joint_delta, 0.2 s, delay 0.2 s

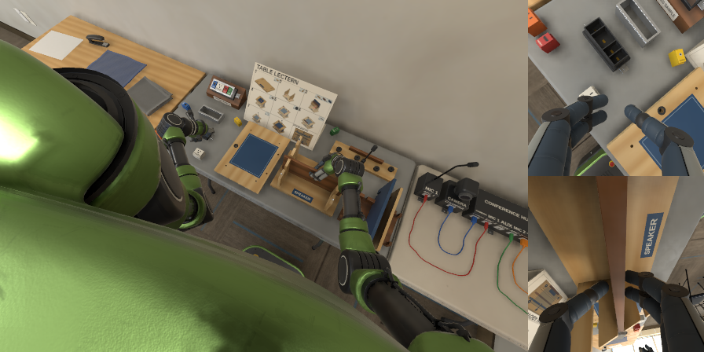R joints -21 16 64 13 -39 -158, 566 47 868, -10 44 -89, -99 -4 9, 19, tips 0 -18 145, 12 18 147, -12 18 146. L joints 53 7 81 46 -77 71, 456 563 904, 28 22 -93, 73 -68 5, 21, tips 0 20 145, 12 -18 147, -12 -18 147. Torso joints 783. Base. Camera 86 32 1765, 36 20 -91, 50 -87 0

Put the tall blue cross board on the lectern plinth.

R504493527498480502502t500499501i500501500m500500500 L500500500500500500501t500500500i500500500m500500500 B500500500
